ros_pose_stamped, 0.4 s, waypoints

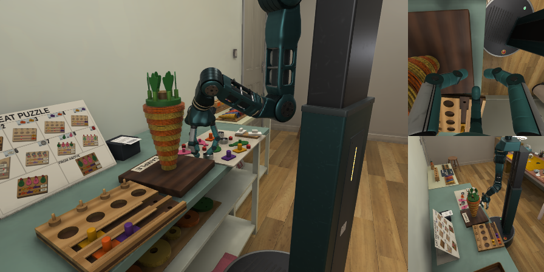R 230 199 879, 0 1 -100, -97 22 0, 37, tips 0 -27 152, 23 13 153, -23 13 152. Base. Camera -354 741 1185, 69 -66 -30, -70 -72 -3
pose: {position: {x: 0.2302, y: 0.1988, z: 0.8793}, orientation: {x: -0.623, y: 0.782, z: 0.005, w: 0.002}}
gripper: {position: 0.0365}
thumb: {thumb_x: 0.0000, thumb_y: -0.0269, thumb_z: 0.1522}
index: {index_x: 0.0228, index_y: 0.0132, index_z: 0.1525}
middle: {middle_x: -0.0229, middle_y: 0.0132, middle_z: 0.1522}
base: {forward: 0.0000, left: 0.0000, turn_left: 0.000}

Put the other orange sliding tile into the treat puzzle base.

pose: {position: {x: 0.2857, y: 0.1102, z: 0.8740}, orientation: {x: -0.426, y: 0.905, z: 0.000, w: 0.000}}
gripper: {position: 0.0367}
thumb: {thumb_x: 0.0000, thumb_y: -0.0275, thumb_z: 0.1522}
index: {index_x: 0.0230, index_y: 0.0131, index_z: 0.1525}
middle: {middle_x: -0.0233, middle_y: 0.0128, middle_z: 0.1522}
base: {forward: 0.0002, left: 0.0000, turn_left: 0.001}
